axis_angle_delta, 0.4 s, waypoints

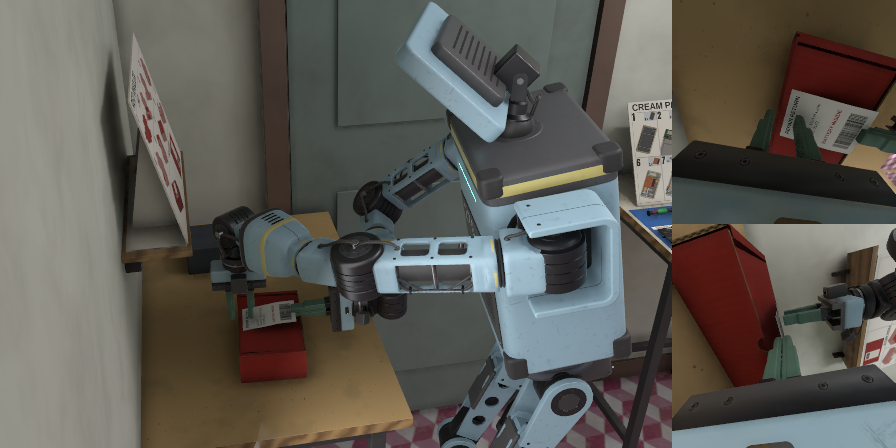R 460 -33 88, 100 7 -6, 6 2 100, 0. L 577 -22 94, 0 1 -100, -100 -7 0, 28. Base. Camera 452 1344 1089, -5 -87 -50, -100 5 0

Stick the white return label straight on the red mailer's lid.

right position: 0.0 0.0 0.0; rotation: 0.08 0.62 0.78 0.2; gripper: 0.0
left position: 0.0 0.0 -1.3; rotation: -0.72 -0.66 0.20 0.6
base: 0.0 0.0 0.0
